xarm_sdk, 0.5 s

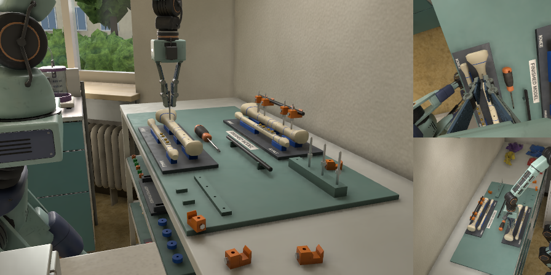R 411 270 127, -1 0 -100, 100 -4 -1, 11. Base. Camera 131 -843 357, 32 90 -29, 94 -34 0
arm.set_servo_cartesian([411.1, 270.5, 126.9, -179.3, 0.3, 87.9])
arm.set_gripper_position(65)
base.move(0.0, 0.0, 0.0)

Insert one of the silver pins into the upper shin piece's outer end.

arm.set_servo_cartesian([411.1, 270.5, 117.2, -179.4, 0.3, 87.9])
arm.set_gripper_position(38)
base.move(-0.1, 0.1, 0.0)
